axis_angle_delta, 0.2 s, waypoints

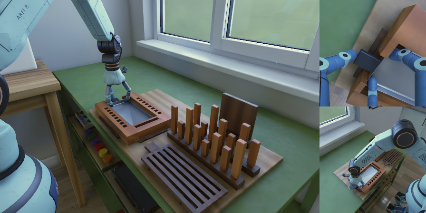R 405 305 43, 0 3 -100, 1 -100 -3, 62, tips 0 -39 146, 34 19 147, -34 19 146. Base. Camera 72 -510 466, 51 72 -47, 81 -58 -2

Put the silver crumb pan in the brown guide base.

position: -0.1 0.0 0.2; rotation: 0.92 0.37 -0.11 0.2; gripper: 6.9; thumb: 0.0 0.0 0.0; index: 0.5 0.1 0.1; middle: -0.6 0.1 0.1
